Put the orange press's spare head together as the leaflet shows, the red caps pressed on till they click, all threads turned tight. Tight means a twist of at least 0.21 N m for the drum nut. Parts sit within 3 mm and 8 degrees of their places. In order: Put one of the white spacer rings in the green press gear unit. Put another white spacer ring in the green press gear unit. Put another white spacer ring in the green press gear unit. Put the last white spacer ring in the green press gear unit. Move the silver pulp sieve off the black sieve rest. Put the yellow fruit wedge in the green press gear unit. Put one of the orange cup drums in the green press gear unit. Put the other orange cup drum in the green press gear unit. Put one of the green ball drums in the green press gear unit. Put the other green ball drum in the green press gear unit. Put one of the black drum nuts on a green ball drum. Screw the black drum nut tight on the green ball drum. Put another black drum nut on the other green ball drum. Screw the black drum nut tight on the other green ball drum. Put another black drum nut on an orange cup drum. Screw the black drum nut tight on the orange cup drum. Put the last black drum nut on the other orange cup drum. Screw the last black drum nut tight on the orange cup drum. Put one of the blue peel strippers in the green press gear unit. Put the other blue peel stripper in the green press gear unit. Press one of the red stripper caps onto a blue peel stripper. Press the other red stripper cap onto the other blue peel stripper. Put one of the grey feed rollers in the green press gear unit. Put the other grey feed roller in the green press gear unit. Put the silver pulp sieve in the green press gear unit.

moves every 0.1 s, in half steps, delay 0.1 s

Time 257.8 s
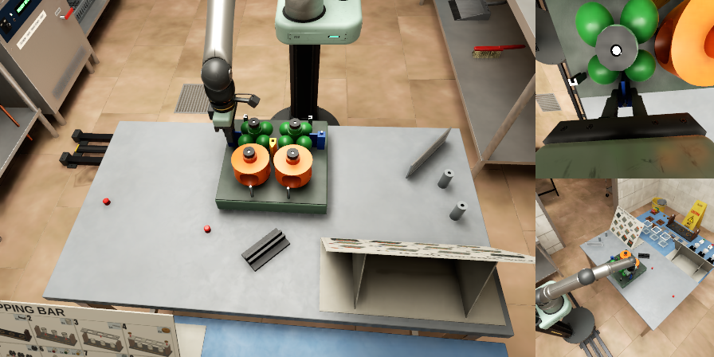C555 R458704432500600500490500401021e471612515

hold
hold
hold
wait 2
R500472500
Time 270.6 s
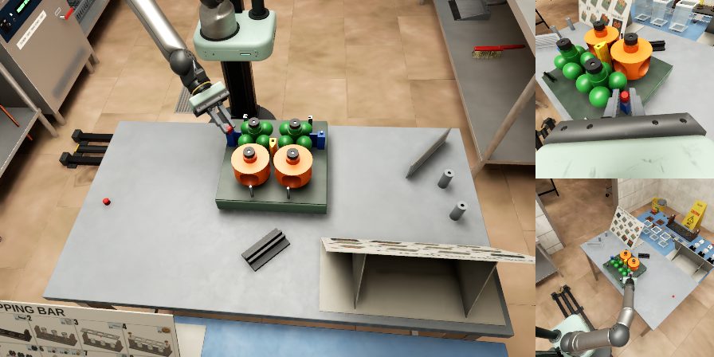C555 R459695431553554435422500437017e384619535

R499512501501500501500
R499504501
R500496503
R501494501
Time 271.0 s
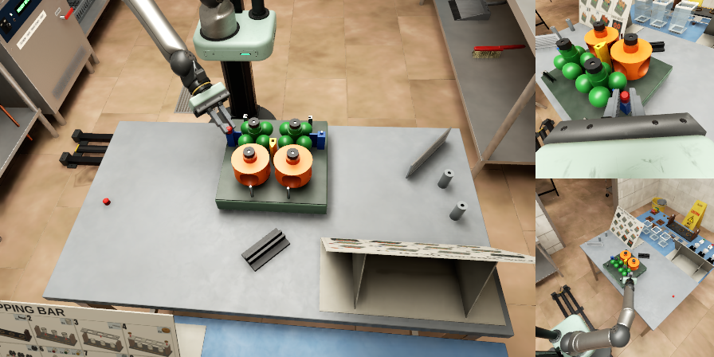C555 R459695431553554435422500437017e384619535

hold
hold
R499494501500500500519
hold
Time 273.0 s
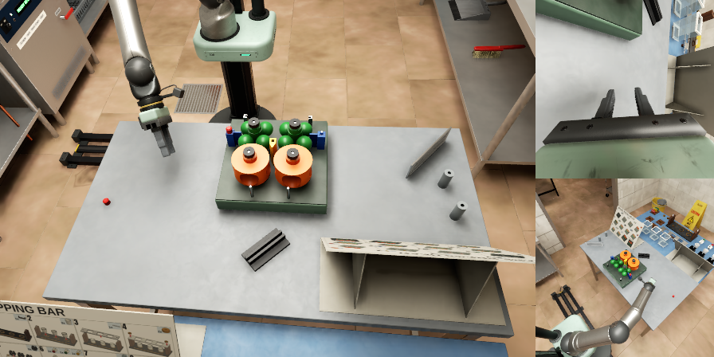C555 R410700411518576437513435425036e386622531

R399534460497460564500
R400534459499458564500
R398536459502460564500
R399536460504460562500
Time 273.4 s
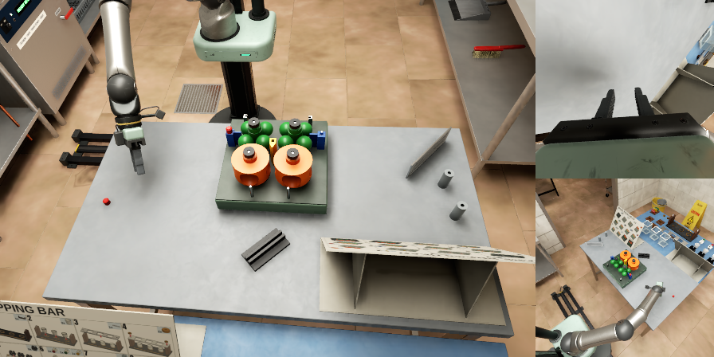C555 R387708403499580440563454437036e385632524

R402536460507458562500e497566463
R405536460509460559500
R423528467508468549500
R447518477506476537500
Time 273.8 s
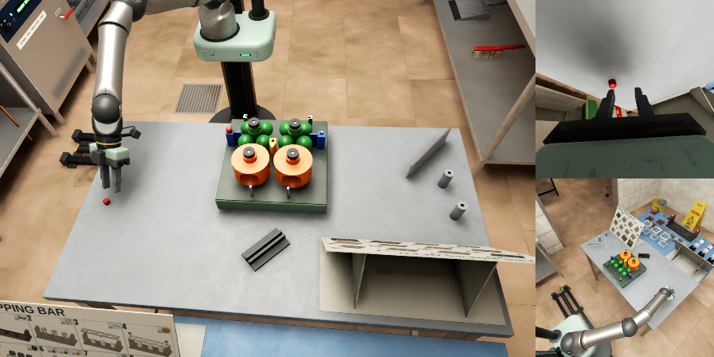C555 R367716395482580443591492459036e385646516

R472510486503486520500
R489506495
hold
hold
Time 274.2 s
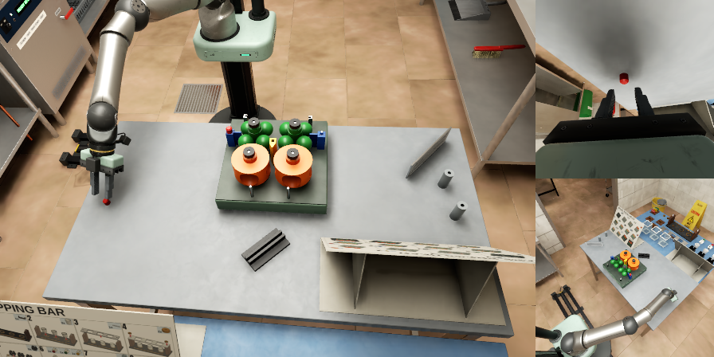C555 R363717393478579443594500465036e386650515

hold
R499512499
R496524496
R496530496
R499528499
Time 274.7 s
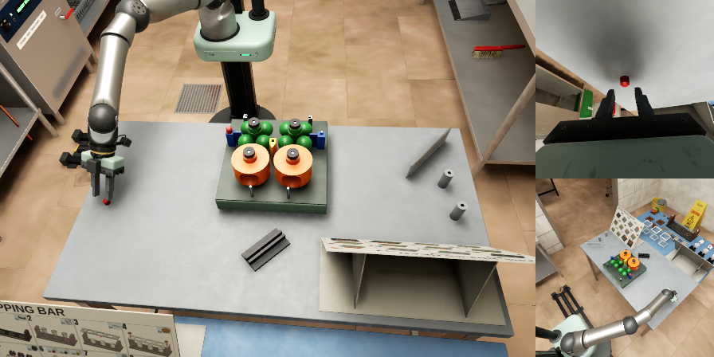C555 R362720393478579443594500465036e386652514

R501520501
R503512500500500500473
hold
hold
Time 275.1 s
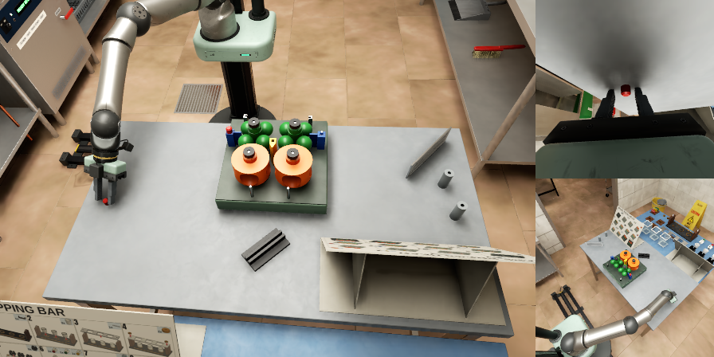C555 R362724393478579442594500465024e386654513

hold
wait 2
R511476503500498500500
R530454507500494500500
R565448513500488500500e502444518
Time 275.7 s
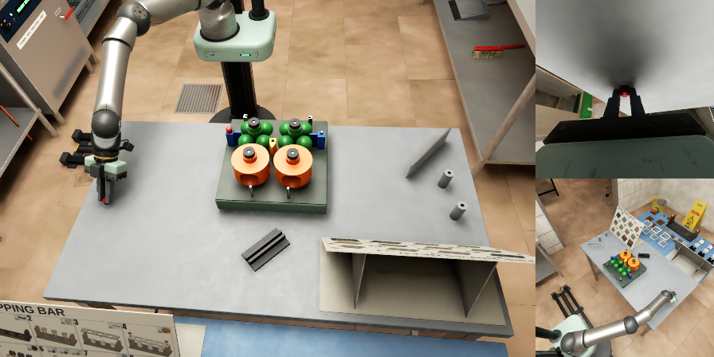C555 R364721393479579442594500466017e386649514

R598458517500482500500e506438523
R615460522500480500500e514436522
R616460524501478499500
R616458524501478499500
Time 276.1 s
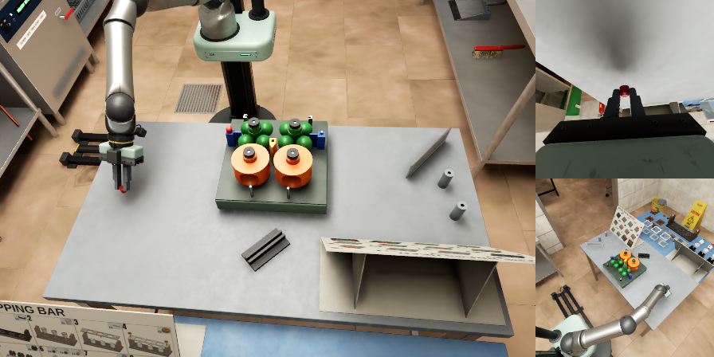C555 R386711397487578439598500479017e389635519

R616458524500478500500
R619460524500478500500
R618460522501478499500e523466511
R616458524501478499500e520472508
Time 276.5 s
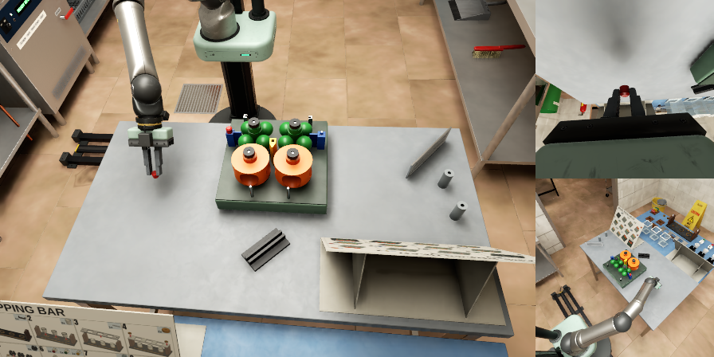C555 R412702402497579438600500495017e395625522

R613458524500478500500e524472507
R616458524500478500500e528474505
R616458524500478500500e528478502
R616456524500478500500e530482501
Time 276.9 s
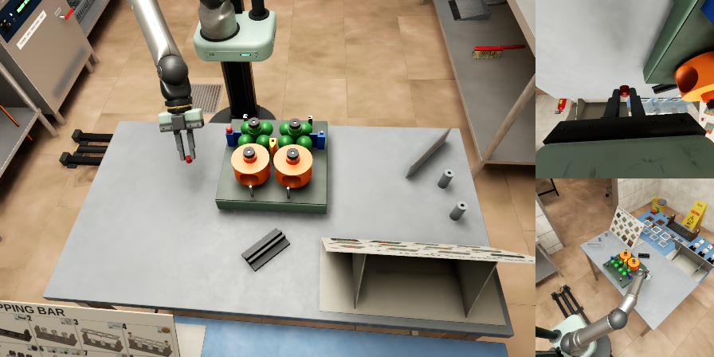C555 R434694407506579439599500510017e400620523

R618458525501478499500e531486497
R616460524500478500500e532490495
R616464524500478500500e535494492
R621472525500478500500e538498487
